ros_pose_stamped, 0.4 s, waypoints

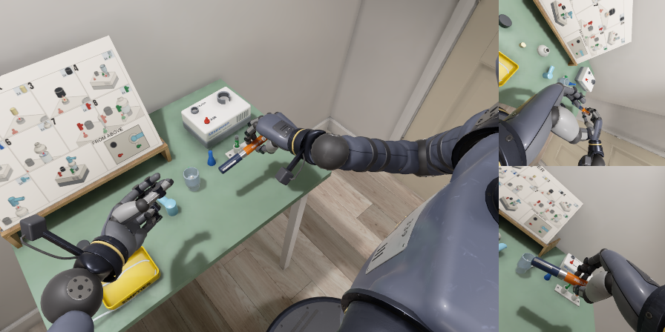R 493 -121 165, 50 -2 -86, 86 -3 50, 13, tips 15 30 125, 24 58 125, 5 58 125, -10 42 56, -22 42 51. L 477 148 291, 0 -99 14, -71 10 69, 52, tips 15 -13 124, 24 -80 125, 7 -80 125, -9 -40 66, -21 -39 60. Base. Camera 136 288 786, 41 -45 -80, -73 -68 1
right_pose: {position: {x: 0.4932, y: -0.1212, z: 0.1648}, orientation: {x: 0.694, y: 0.672, z: 0.179, w: 0.189}}
right_gripper: {position: 0.0134}
right_thumb: {thumb_x: 0.0145, thumb_y: 0.0298, thumb_z: 0.1248}
right_index: {index_x: 0.0243, index_y: 0.0580, index_z: 0.1252}
right_middle: {middle_x: 0.0047, middle_y: 0.0584, middle_z: 0.1250}
right_ring: {ring_x: -0.0102, ring_y: 0.0419, ring_z: 0.0560}
right_little: {little_x: -0.0219, little_y: 0.0415, little_z: 0.0509}
left_pose: {position: {x: 0.4768, y: 0.1476, z: 0.2909}, orientation: {x: 0.605, y: -0.255, z: 0.291, w: 0.696}}
left_gripper: {position: 0.0521}
left_thumb: {thumb_x: 0.0152, thumb_y: -0.0130, thumb_z: 0.1244}
left_index: {index_x: 0.0236, index_y: -0.0799, index_z: 0.1254}
left_middle: {middle_x: 0.0066, middle_y: -0.0805, middle_z: 0.1253}
left_ring: {ring_x: -0.0095, ring_y: -0.0399, ring_z: 0.0664}
left_little: {little_x: -0.0214, little_y: -0.0391, little_z: 0.0598}
base: {forward: 0.0000, left: 0.0000, turn_left: 0.000}

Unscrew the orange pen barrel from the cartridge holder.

right_pose: {position: {x: 0.4843, y: -0.0462, z: 0.2577}, orientation: {x: 0.601, y: 0.639, z: 0.316, w: 0.362}}
right_gripper: {position: 0.0004}
right_thumb: {thumb_x: 0.0186, thumb_y: 0.0633, thumb_z: 0.1109}
right_index: {index_x: 0.0210, index_y: 0.0426, index_z: 0.1187}
right_middle: {middle_x: 0.0050, middle_y: 0.0434, middle_z: 0.1172}
right_ring: {ring_x: -0.0106, ring_y: 0.0422, ring_z: 0.0557}
right_little: {little_x: -0.0213, little_y: 0.0408, little_z: 0.0514}
left_pose: {position: {x: 0.4771, y: 0.1476, z: 0.2905}, orientation: {x: 0.605, y: -0.254, z: 0.291, w: 0.696}}
left_thumb: {thumb_x: 0.0153, thumb_y: -0.0128, thumb_z: 0.1244}
left_index: {index_x: 0.0239, index_y: -0.0797, index_z: 0.1254}
left_middle: {middle_x: 0.0068, middle_y: -0.0803, middle_z: 0.1254}
left_little: {little_x: -0.0208, little_y: -0.0386, little_z: 0.0594}
